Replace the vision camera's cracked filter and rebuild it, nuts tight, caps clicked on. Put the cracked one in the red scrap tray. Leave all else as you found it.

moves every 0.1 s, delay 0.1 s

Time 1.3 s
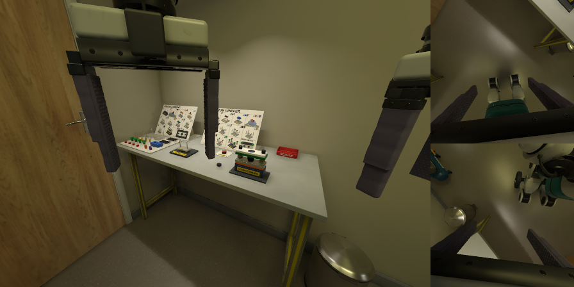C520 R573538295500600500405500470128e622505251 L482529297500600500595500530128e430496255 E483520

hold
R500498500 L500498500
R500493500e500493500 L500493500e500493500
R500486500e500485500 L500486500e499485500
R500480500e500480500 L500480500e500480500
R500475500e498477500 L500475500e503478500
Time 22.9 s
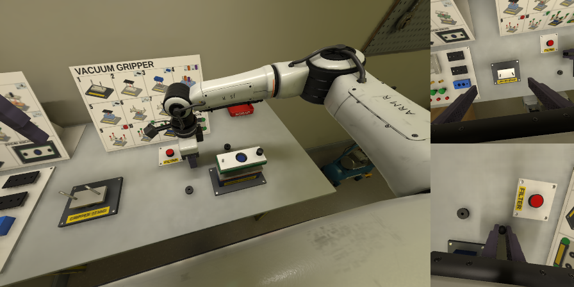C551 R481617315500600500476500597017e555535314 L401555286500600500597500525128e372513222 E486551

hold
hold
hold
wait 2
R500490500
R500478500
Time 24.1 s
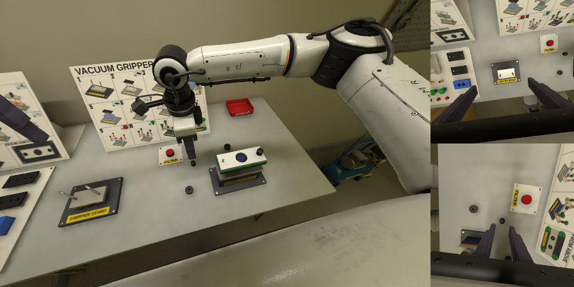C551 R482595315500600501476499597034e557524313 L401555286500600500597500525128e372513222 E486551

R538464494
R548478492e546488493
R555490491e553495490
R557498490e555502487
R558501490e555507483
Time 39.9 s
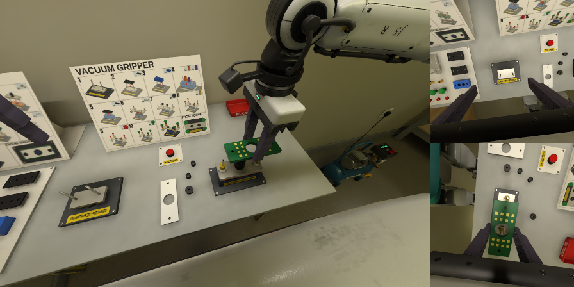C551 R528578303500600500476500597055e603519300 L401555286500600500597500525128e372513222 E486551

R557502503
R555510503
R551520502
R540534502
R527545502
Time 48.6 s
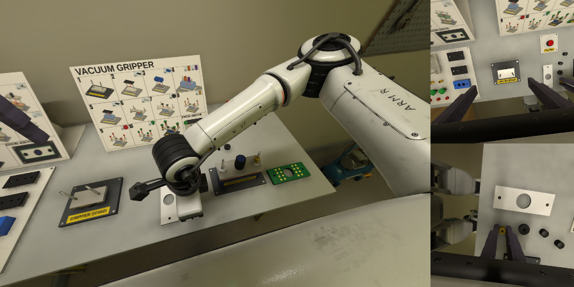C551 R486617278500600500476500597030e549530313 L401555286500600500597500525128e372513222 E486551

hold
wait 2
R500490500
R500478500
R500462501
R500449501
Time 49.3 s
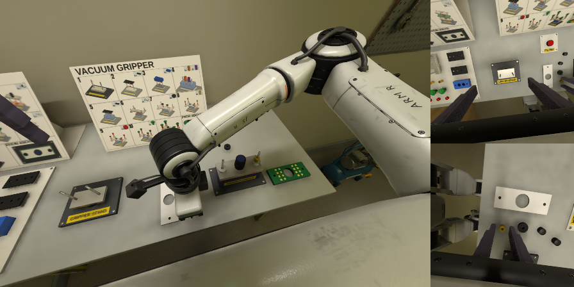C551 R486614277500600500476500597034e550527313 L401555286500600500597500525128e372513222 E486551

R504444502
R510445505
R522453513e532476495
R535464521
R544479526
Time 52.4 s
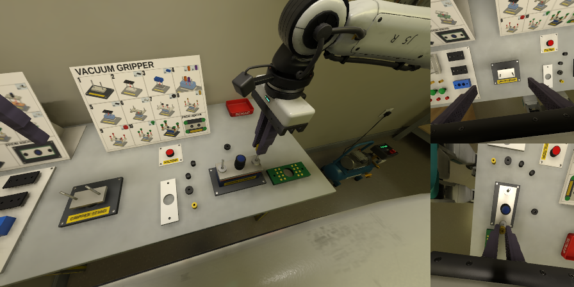C551 R530579304500600501476499597015e604520299 L401555286500600500597500525128e372513222 E486551

R454500467e452485520
R452502466e448485517
R453508467499500501500e445491514
R456517469e447498511
R465532476e457508509
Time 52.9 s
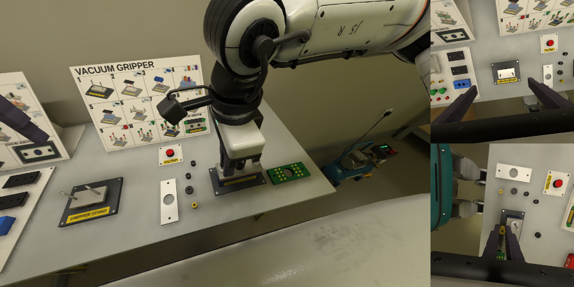C551 R506580286501600501476500597015e576513309 L401555286500600500597500525128e372513222 E486551

R476546484e466518507
R487554491
R495554497
R500543500
R501528500
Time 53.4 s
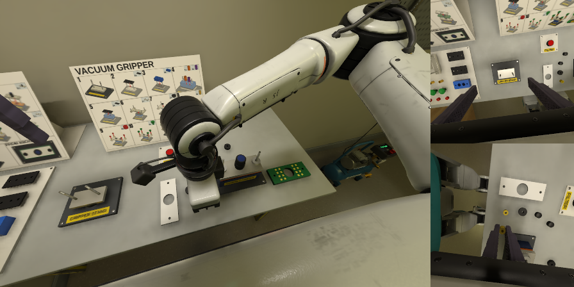C551 R494604278501600500476500597015e559523313 L401555286500600500597500525128e372513222 E486551

R500513500
hold
hold
hold
R501507501
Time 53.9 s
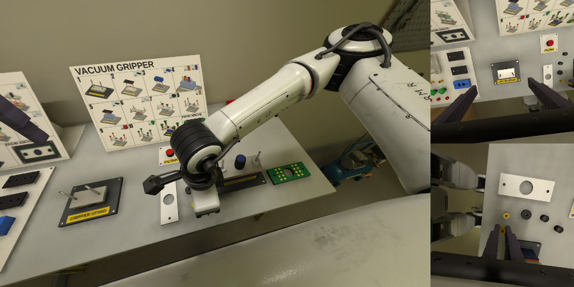C551 R494611278500600500476500597015e558527314 L401555286500600500597500525128e372513222 E486551

R500514501
R500514500
R500510499500500500519
R500506500
hold
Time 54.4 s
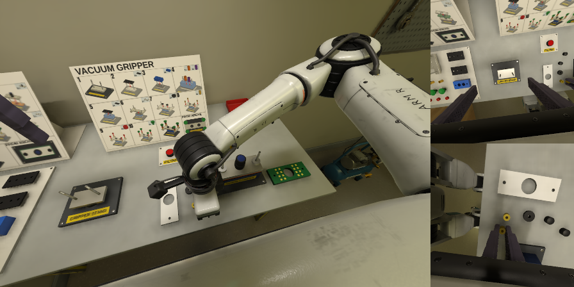C551 R494617278500600500476500597015e558530314 L401555286500600500597500525128e372513222 E486551

hold
hold
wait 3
R500490500
R500479500500504500500
R500470500500523500500e504480498
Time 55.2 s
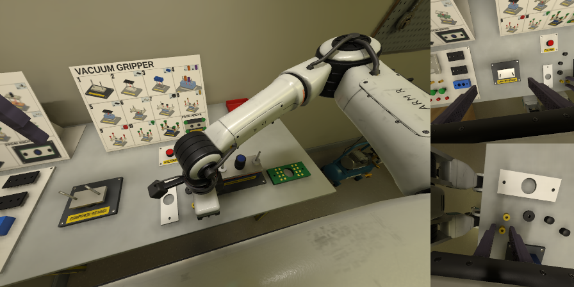C551 R494615278500600500476500597034e558530314 L401555286500600500597500525128e372513222 E486551

R500464500500543500500e505476497
R500461500500552500500e506476496
R501462501500555500500e506474494
R502464504500556500500e509472493
R504467507500556500504
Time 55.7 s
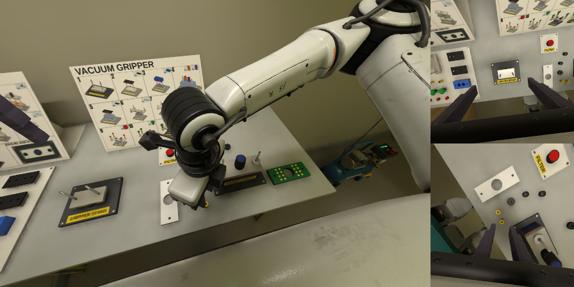C551 R494596279499600500550500587034e561517312 L401555286500600500597500525128e372513222 E486551

R507472510499556500500
R509477514499555500500
R511482519500555499500
R513486523500556499500e520483490
R516490526500555500500
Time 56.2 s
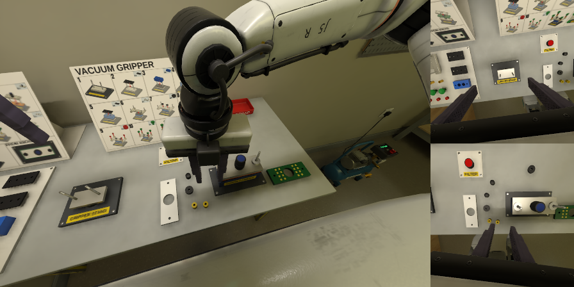C551 R498581285499600500600501498038e570506308 L401555286500600500597500525128e372513222 E486551

R517496529500553500500
R515507525500542500500
R511517518500529499500
R506526509500515499500
R501532503
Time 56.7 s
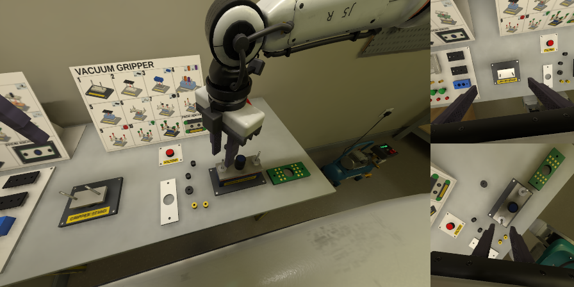C551 R506582299500600500563500422038e581504304 L401555286500600500597500525128e371513222 E486551

R500532500
R500528500501500500500
R500521500
R500514500500500500462
R500507500
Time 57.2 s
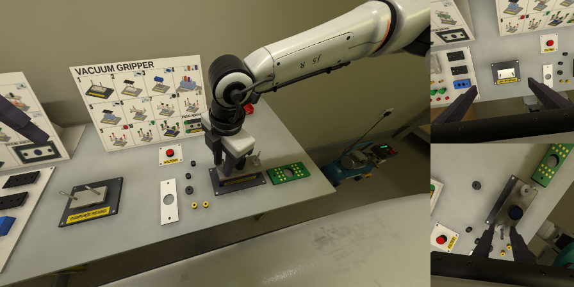C551 R507597299500600500559500420038e579510308 L401555286500600500597500525128e372513222 E486551

hold
hold
hold
hold
hold
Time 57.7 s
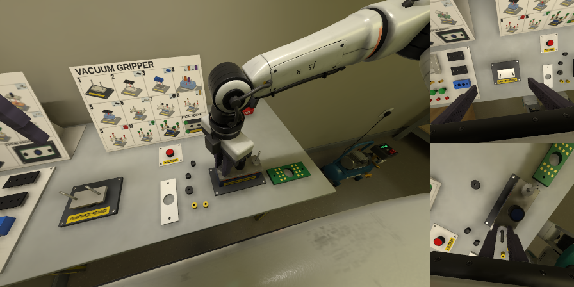C551 R507600299500600500559500420023e578511308 L401555286500600500597500525128e372513222 E486551

hold
R500499500500476500500e501500500
R500499500500453500500
R500499499500446500500
R500499499500446500500
R501499499500445500500e502505501
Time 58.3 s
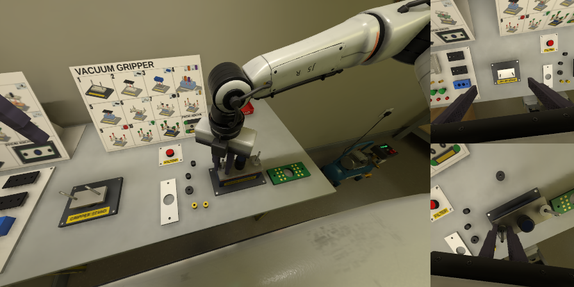C551 R507600299500600500596500473023e579513309 L401555286500600500597500525128e372513222 E486551

R501499499500445500500
R501499499500445500500
R501499499500445500500
R501499499500445500500e502503500
R501499499500446500500
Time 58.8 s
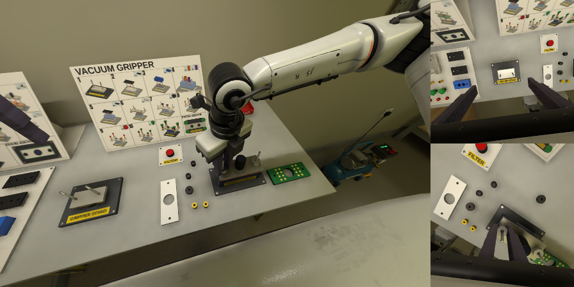C551 R506600299500600500571500571023e580517310 L401555286500600500597500525128e372513222 E486551

R501499499500446500500
R502499500500445500500
R502499500500445500500e502502500
R502499500500445500500
R502499500500445500500
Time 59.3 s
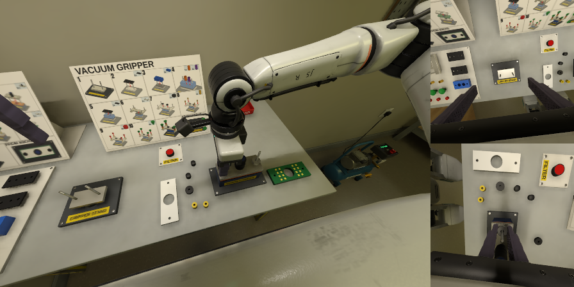C551 R506599299499600500474500597023e580519310 L401555286500600500597500525128e372513222 E486551

R502499500500446500500
R502499500501446500500
R501499501501445500500e500501500
R501499501501445499500
R501499501501446500500
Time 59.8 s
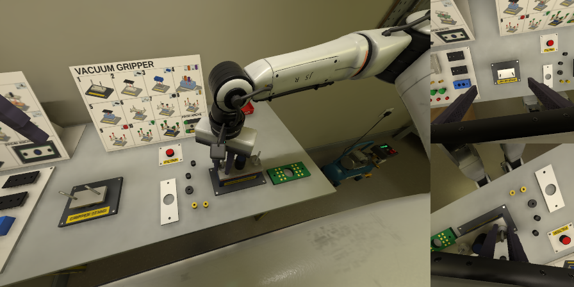C551 R507599299499600500403500525023e581522311 L401555286500600500597500525128e372513222 E486551

R501499501501446500500
R501499501501445500500
R501499501501445500500e500501500
R500499501501445500500
R500499501501445500500
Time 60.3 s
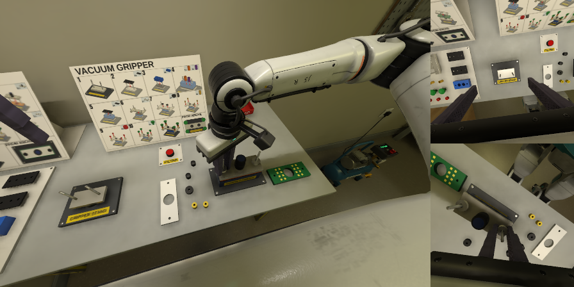C551 R507599299500600500430500429023e581525311 L401555286500600500597500525128e372513222 E486551

R500499501500449500514
R500499500500469500512
R500499500501490500500
hold
hold
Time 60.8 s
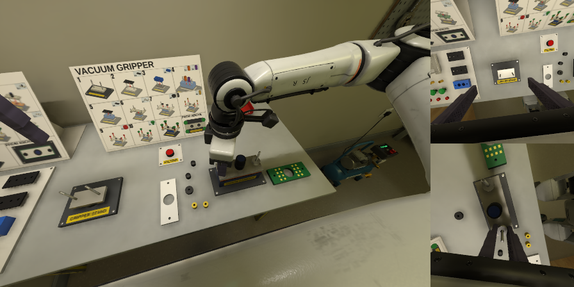C551 R507599299500600500482500402033e581527311 L401555286500600500597500525128e372513222 E486551

R500500500500500500500
hold
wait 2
R500500500500523500500e499494499
R500500500500547500500
R500500500500555500500
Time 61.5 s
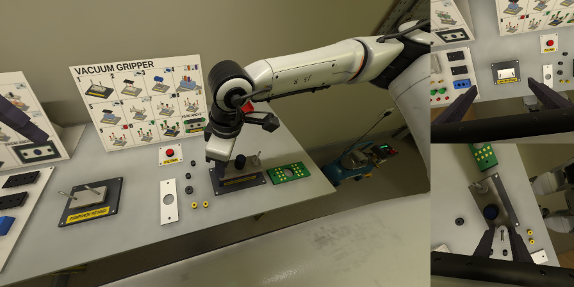C551 R507599299500600500458500409035e581525311 L401555286500600500597500525128e372513222 E486551

R500500500500555500500
R500500500500555500500
R500500500500555500500e499493499
R500500500500555500500
R500500500500555501500
